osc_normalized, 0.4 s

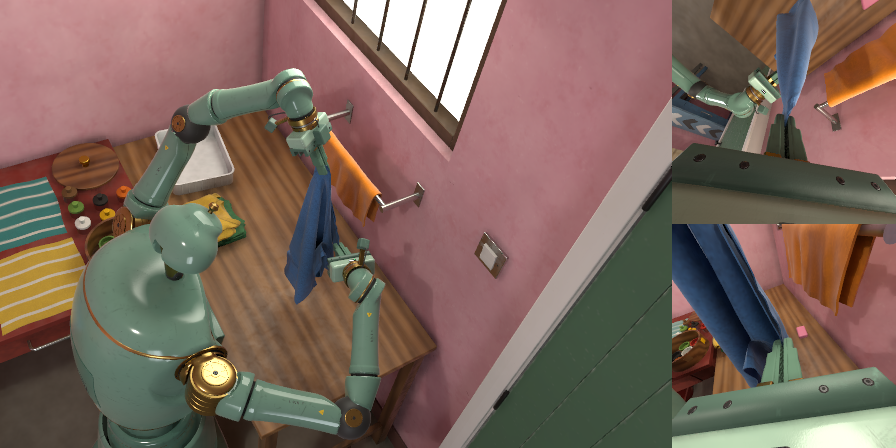R 549 -25 326, 20 89 -40, 98 -21 1, 3. L 507 40 582, 25 -41 -88, 85 53 0, 3. Base. Camera -95 -833 1672, 39 51 -77, 87 -49 12

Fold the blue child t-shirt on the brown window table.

[-0.005, -0.008, 0.009, 0.000, 0.000, 0.000, 1.00, -0.004, 0.007, 0.001, 0.015, -0.027, -0.044, 0.99, 0.000, 0.000, 0.000]
